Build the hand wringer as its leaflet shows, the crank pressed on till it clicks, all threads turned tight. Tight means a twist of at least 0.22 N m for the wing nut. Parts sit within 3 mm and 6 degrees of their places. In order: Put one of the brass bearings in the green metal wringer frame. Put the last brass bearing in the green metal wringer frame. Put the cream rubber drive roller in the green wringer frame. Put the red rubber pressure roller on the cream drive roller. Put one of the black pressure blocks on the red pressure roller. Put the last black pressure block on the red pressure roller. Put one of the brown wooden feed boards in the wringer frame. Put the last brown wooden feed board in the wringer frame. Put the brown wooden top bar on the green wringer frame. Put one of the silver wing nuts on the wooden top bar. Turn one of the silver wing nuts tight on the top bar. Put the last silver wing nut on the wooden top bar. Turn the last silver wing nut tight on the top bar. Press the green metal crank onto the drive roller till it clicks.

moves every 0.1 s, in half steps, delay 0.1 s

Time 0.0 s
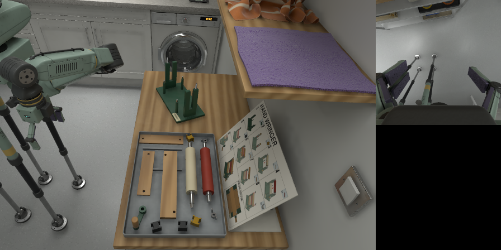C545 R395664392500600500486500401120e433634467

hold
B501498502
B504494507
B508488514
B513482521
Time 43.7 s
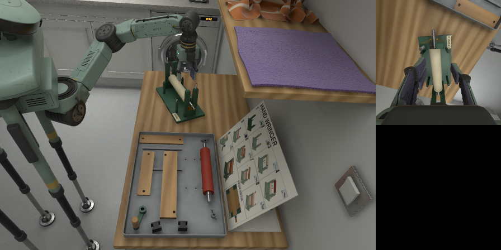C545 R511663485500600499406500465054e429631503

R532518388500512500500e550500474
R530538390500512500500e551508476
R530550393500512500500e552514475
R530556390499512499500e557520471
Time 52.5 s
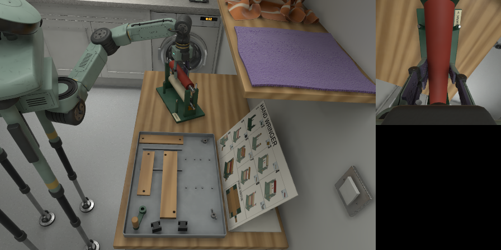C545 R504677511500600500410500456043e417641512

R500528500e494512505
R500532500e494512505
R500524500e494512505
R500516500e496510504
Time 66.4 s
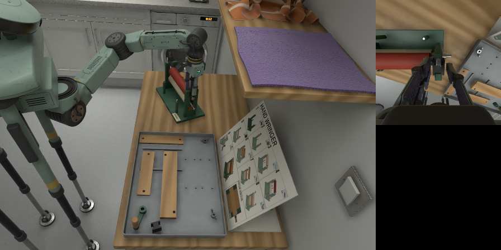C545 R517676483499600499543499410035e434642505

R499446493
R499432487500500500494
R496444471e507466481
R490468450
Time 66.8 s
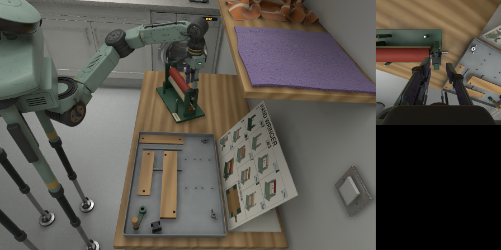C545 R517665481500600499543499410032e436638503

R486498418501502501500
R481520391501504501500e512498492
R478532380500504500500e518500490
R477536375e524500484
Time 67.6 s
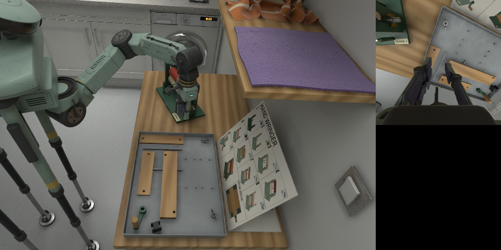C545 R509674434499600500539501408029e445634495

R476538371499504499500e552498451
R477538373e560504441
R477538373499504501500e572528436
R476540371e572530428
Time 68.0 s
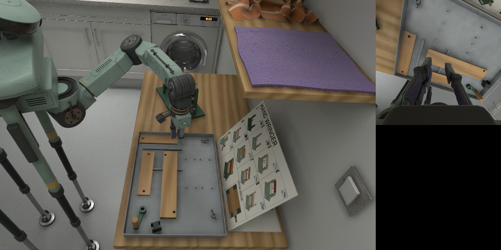C545 R504682406500600501538501407029e456633484

R477538375499502499500e560516423
R477536375499504499500e552506414
R479538374e548506406
R479538374497502500500e542508400
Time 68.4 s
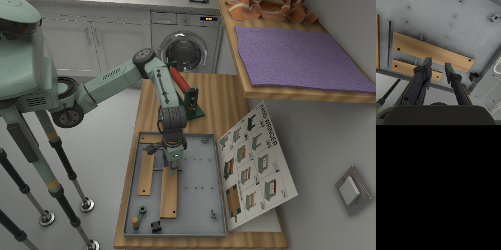C545 R499690378499600501535501406029e471637466

R477538373499504499500e537510394
R480536378499504499500e529512394
R481538388
R484536407499502499500
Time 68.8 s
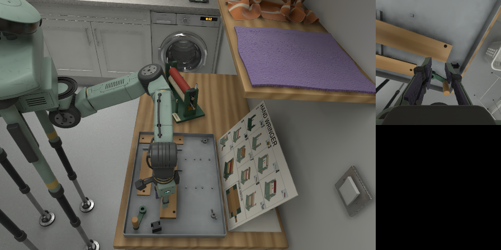C545 R494699351499600501533501406029e479639443

R489530437
R494522463
R501510486
R503502497
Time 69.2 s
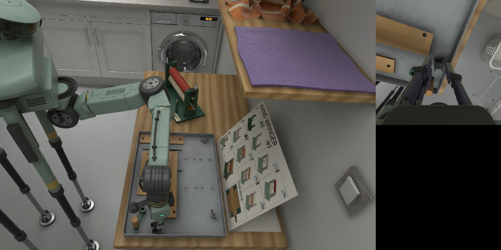C545 R492705339500600501532501405029e481643428

hold
hold
R494504500499500501471
R489508497
R489516497
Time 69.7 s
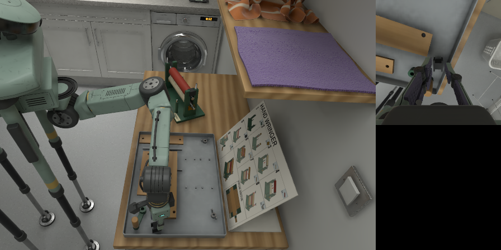C545 R491705339500600500532500405028e482644429

R492520497
R496520498500502500500
R499516499e500500500
R500512500
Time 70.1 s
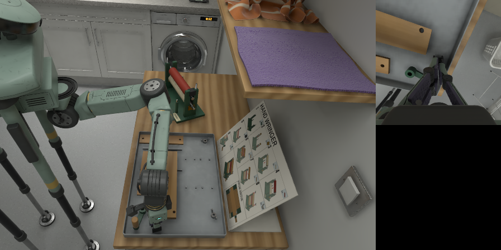C545 R490709338499600500532500405000e482646428

R500510500
hold
hold
R501510504
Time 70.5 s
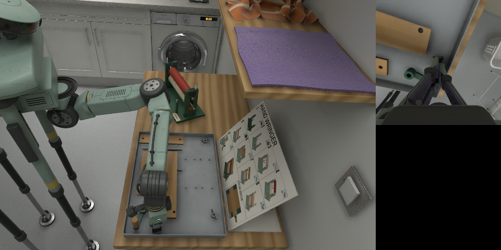C545 R490710338500600500532500405000e482645428

R504510507
R505510514
R506510519
R506510516
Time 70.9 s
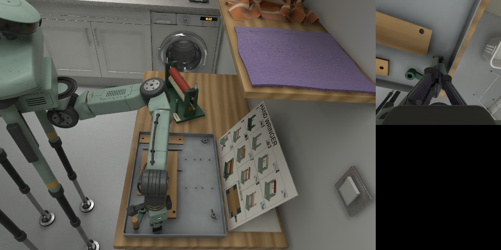C545 R490710340500600499531499405000e482645430

R506510513
hold
R501508504
R501500504
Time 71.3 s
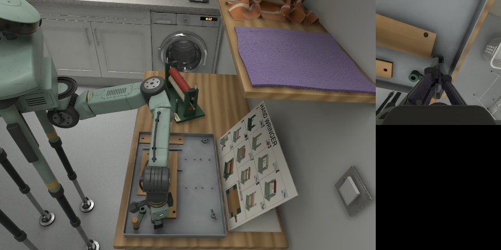C545 R491710341500600499531499405000e482646432

R501490504501500499530
R501478501500500500500
R500476500
R501486499
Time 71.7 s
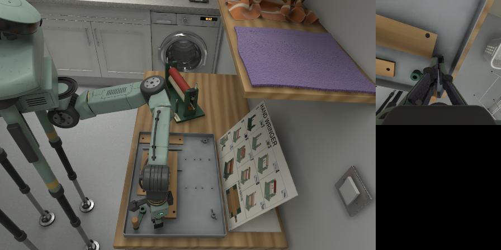C545 R491707342500600500531500405005e482645432

hold
R500498500
hold
R500500500
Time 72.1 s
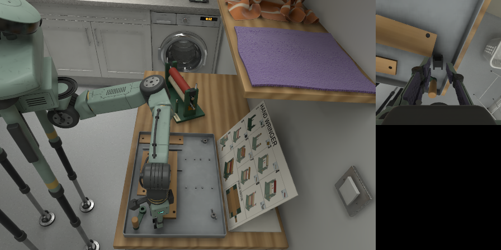C545 R491706342500600500531500405036e482644432

R500508500
R497514500
R497520500
R500524500e501504499
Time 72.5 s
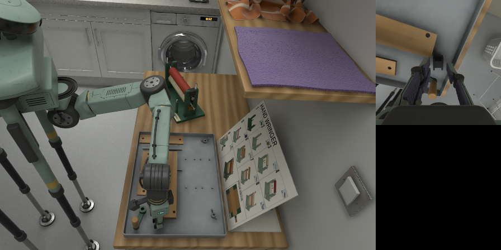C545 R491707342500600500531500405036e482645432

R500522500
R500516500
hold
hold
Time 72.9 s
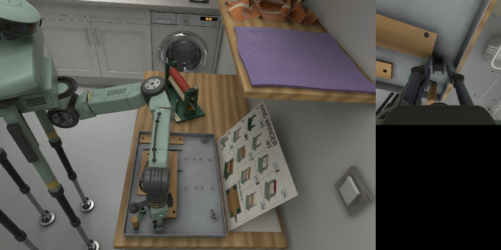C545 R491712342500600500531500405036e482646432

R500500500500500500464
hold
hold
hold
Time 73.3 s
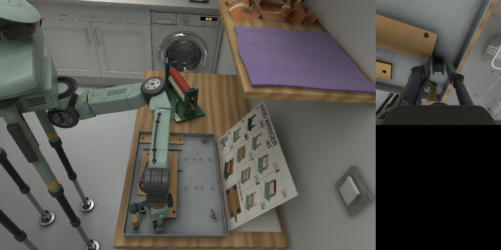C545 R491712342500600500531500405033e482646432

hold
hold
hold
hold
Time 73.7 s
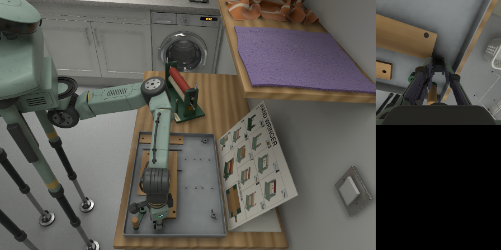C545 R491712342500600500531500405024e482646432

hold
hold
R501486501
R500470506
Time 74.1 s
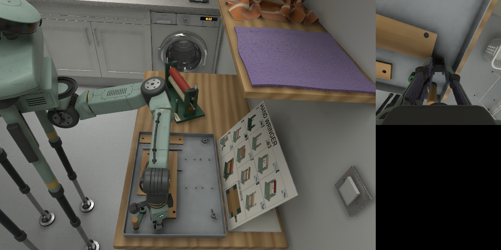C545 R491711342500600500531500405024e482646432

R499454517
R499448535500498500500
R500452567e484470563
R502460598500498500500e476472594
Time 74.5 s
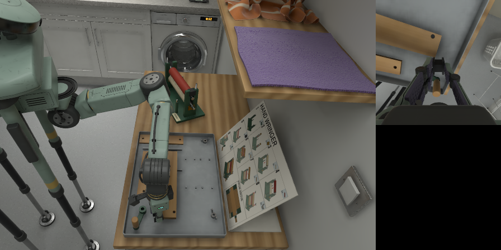C545 R491701348500600500532500405024e480640440

R499466616501498501500e478504608
R500468626501498501500e475524613
R501470628501498501500e462516614
R501470628501498501500e450504609
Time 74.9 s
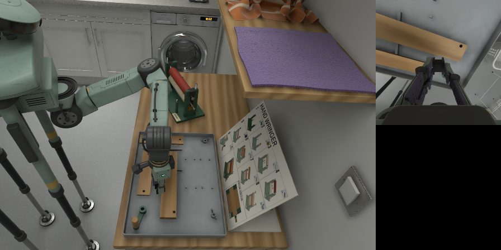C545 R491695370500600499533499406024e475642459

R498470627e439498606
R498472627503498500500e428488596
R501470630503496500500e419492596
R500468629e422502583
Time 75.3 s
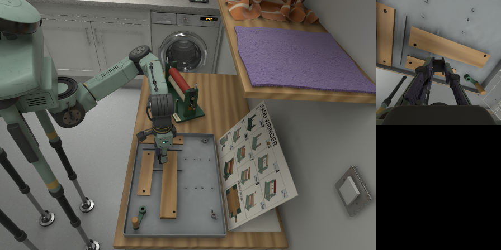C545 R490688398501600499535499406024e462641483

R501470628501498501500e422510575
R501470630501498501500e417508569
R501470628501498501500e415500557
R501470628501496501500e410484546
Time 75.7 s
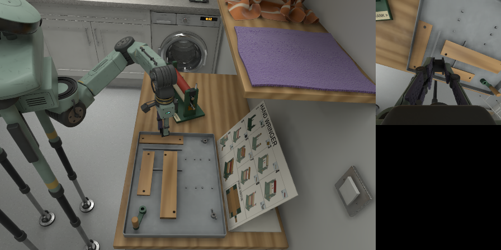C545 R490680429500600499537499407024e439643503

R500468629e406476539
R500470626e420490531
R501470630503498500500e419480521
R500470629e427480514
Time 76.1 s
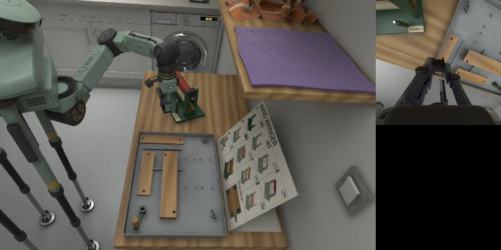C545 R490674457500600499538499408024e420639510

R500468626501496499500e446492511
R501470625e460502509
R501472628e460482501
R500472629503498500500e466472495
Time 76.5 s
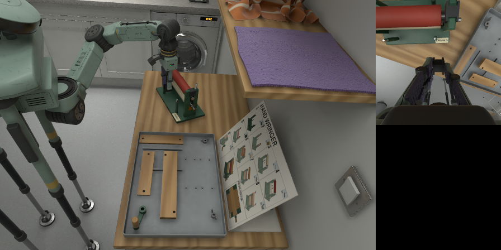C545 R490667485500600499540499408024e409637512

R500468629503496500500e482482495
R503470629e497494497
R503470629503498500500e510494496
R500474623503498500500e519492494
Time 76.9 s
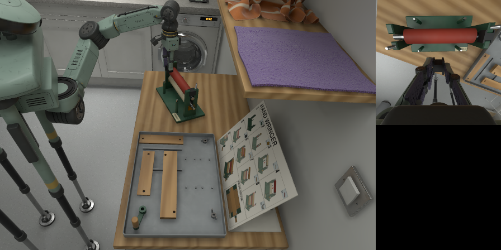C545 R490661510500600499542499409024e407635511

R499484610e522496494
R503500591503498500500e523502496
R504520561e511510501
R502536536
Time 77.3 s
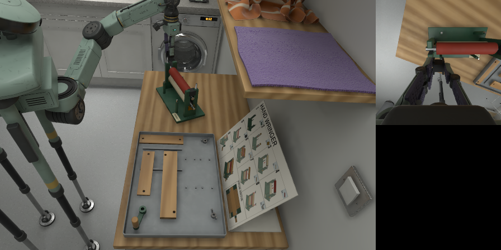C545 R490657534500600499543499410024e412634510

R502538517
R501532507
R501518501
hold
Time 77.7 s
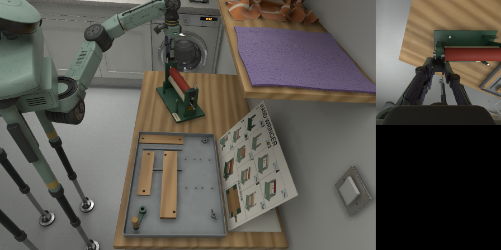C545 R490665539500600500543500410024e411638512

hold
hold
R503502500
R503506500
R501508501499500501500
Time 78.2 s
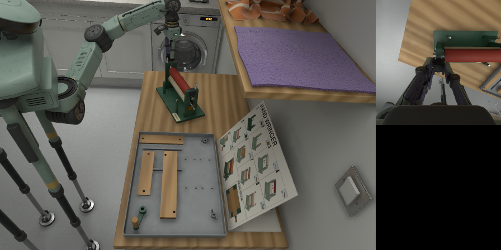C545 R490666539500600500543500410024e411639512

R501510501
R501510499
R501512499
R500510500
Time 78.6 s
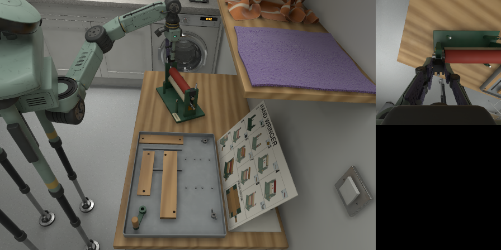C545 R490668539499600500543500410024e411640513

R500510500
R500510500
R500512500
R500512500
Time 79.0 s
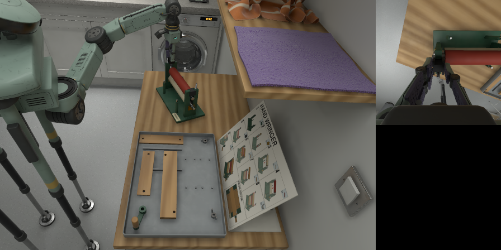C545 R490670539499600500543500410024e411641513

R500510500
R500510500
R500510500
R499512501e496500501
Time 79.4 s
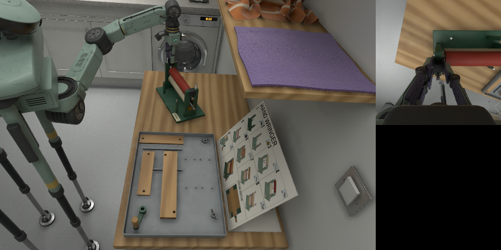C545 R490673539499600500543500410024e410642514

R499512501
R500510500
R500510500
R500512500
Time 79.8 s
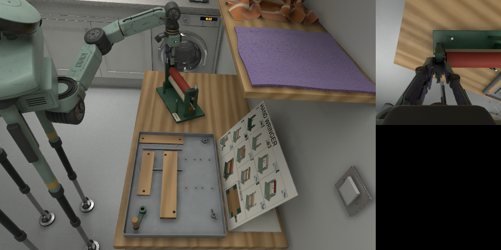C545 R490675539499600500543500410024e409643514

R500510500
R501506501
hold
hold
R500504500500500500511
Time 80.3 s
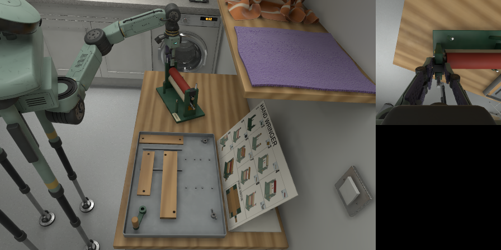C545 R490676539499600499543500410024e409644514

hold
hold
hold
hold
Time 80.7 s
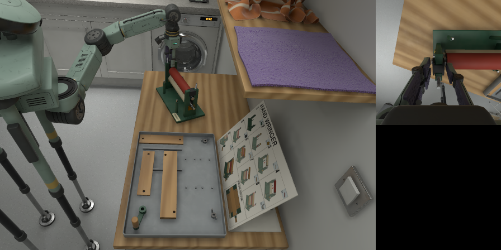C545 R490677539499600499543500410035e409644515

hold
R500484500
R500468500
R500448494500502500500
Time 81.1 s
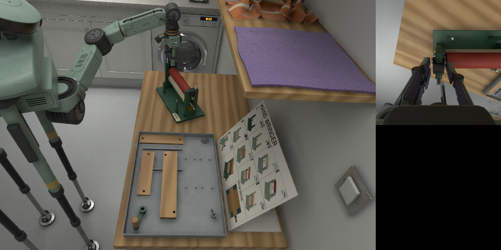C545 R490674539499600499543500410035e410643514

R498436486499506501527e511464485
R496440469500512500500e502466487
R494462449500520500500e489480494
R493488423499528501500e480496502
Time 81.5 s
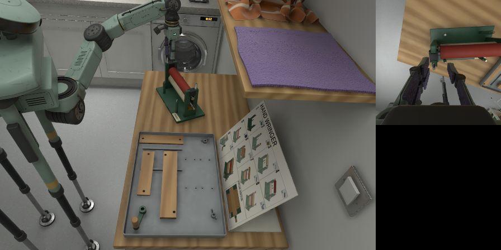C545 R490663534499600499537500407044e411637512

R489502400499538501500e472490501
R488518390499542501500e466486498
R488528390499542501500e477496502
R488536390497542503500e490512507
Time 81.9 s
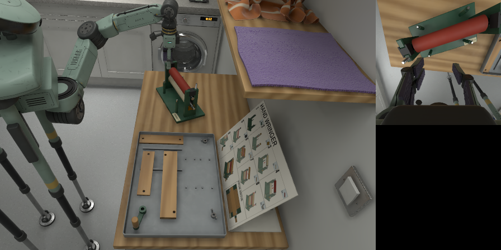C545 R487665510498600500506500400062e404635512

R488538387497542503500e501518507
R489534392499542501500e510516505
R488534390499542501500e517516504
R488536387497542503500e527516503
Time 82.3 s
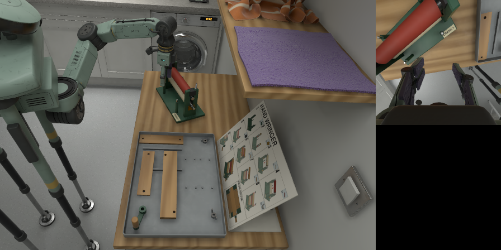C545 R485673486497600501474500403062e405638513

R489536389497542503500e535514501
R491536390499542501500e543512497
R489538386499544501500e553510493
R489534392499542501500e559508488
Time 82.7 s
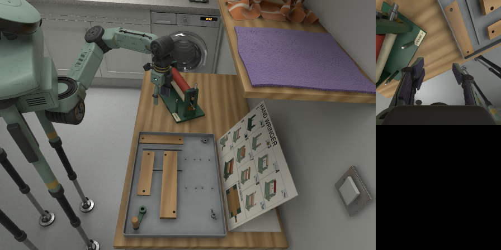C545 R482680464496600502448500415062e411640513

R488536390500542503500e568506483
R488536387500542503500e576508477
R489534389499542501500e578504470
R489534389499542501500e583502464
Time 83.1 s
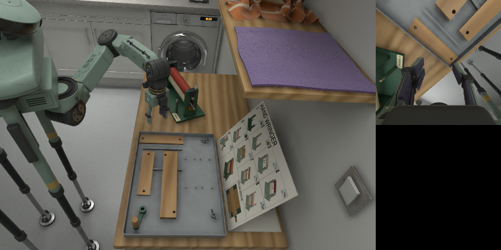C545 R480688440495600505424499435062e426641509

R489536389499542501500e589502453
R489536389500542500500e591502443
R489536392500540500500e589504434
R489534392500540500500e593520427
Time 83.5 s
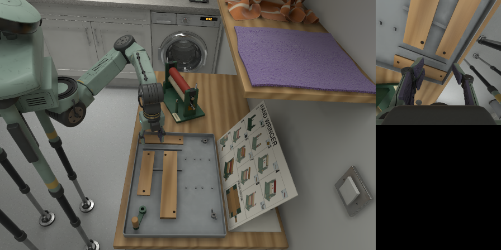C545 R477695416496600507407499463062e446641498

R489534392500542500500
R491536403500538500500
R493536420500530500500
R494528449499520501500
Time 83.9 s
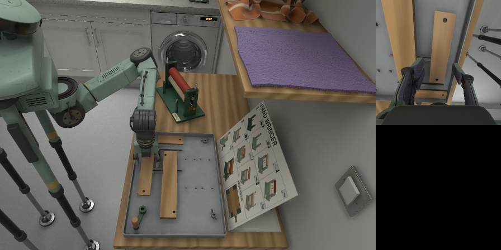C545 R475704392498600509400498493062e468645477

R497520470497510500500
R499510487499504499500
hold
hold
